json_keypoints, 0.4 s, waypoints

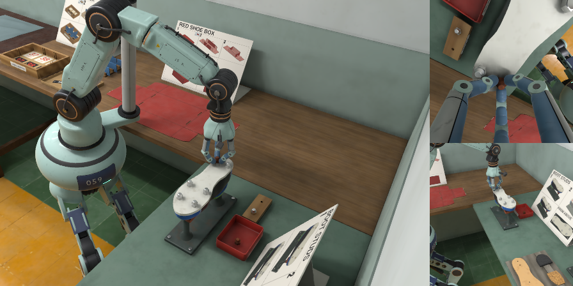R 403 272 174, 0 0 -100, -90 -43 0, 12, tips 0 -14 147, 12 7 147, -12 7 146. Camera 1125 -283 915, -64 48 -60, 57 82 5
{"arm": {"points": [402.7, 272.4, 294.4, 417.8, 278.9, 174.4, 388.6, 265.2, 174.3], "thumb": [0.0, -14.4, 146.6], "index": [12.3, 6.6, 146.7], "middle": [-12.2, 6.9, 146.3]}}

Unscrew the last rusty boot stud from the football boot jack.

{"arm": {"points": [402.7, 272.5, 297.1, 424.7, 276.0, 177.1, 381.5, 268.0, 177.0], "thumb": [0.0, -21.0, 146.9], "index": [18.4, 10.2, 147.2], "middle": [-17.3, 10.3, 146.8]}}
